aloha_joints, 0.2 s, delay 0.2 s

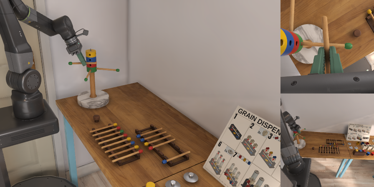R joints -31 -1 123 -28 48 75, 375 34 282, 36 -19 -91, -44 -90 1, 9. Torso joints 484. Camera -113 -1326 800, 48 76 -44, 85 -52 2
[-0.547, -0.012, 2.142, -0.487, 0.843, 1.304, 0.08, 0.484]

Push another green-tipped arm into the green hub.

[-0.895, 0.036, 2.214, -0.530, 0.917, 1.790, 0.00, 0.484]
